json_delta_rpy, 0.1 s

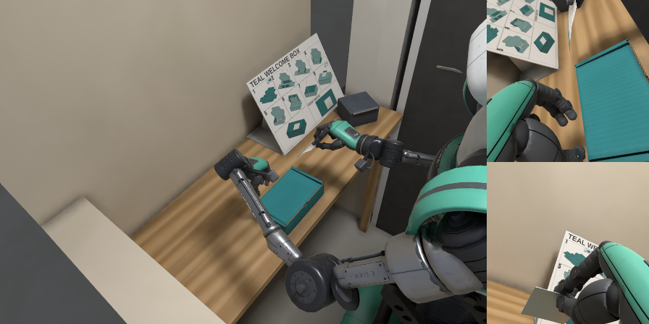R 438 -147 176, 75 2 -67, 65 -27 71, 0, tips 14 39 124, 23 48 125, 6 52 125, -10 43 56, -22 42 51. L 524 53 126, 0 0 -100, -15 99 0, 33, tips 15 -23 124, 24 -70 125, 7 -71 125, -10 -40 66, -21 -40 60. Base. Camera 108 590 910, 47 -54 -70, -82 -55 -13

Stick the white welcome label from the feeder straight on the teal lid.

{"right": {"position": {"x": 1.4, "y": 15.7, "z": -2.8}, "rotation": {"roll": 0.4, "pitch": -1.0, "yaw": 0.4}}}
